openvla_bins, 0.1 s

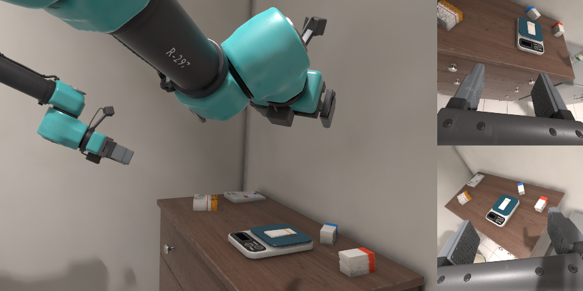R 128 -60 585, 38 25 89, 88 21 -43, 94. L -255 32 977, 86 42 29, 35 -6 -94, 66. Camera 1353, 4 -99 -13

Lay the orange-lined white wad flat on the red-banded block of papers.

128 128 128 128 128 128 255 146 132 128 128 130 134 179
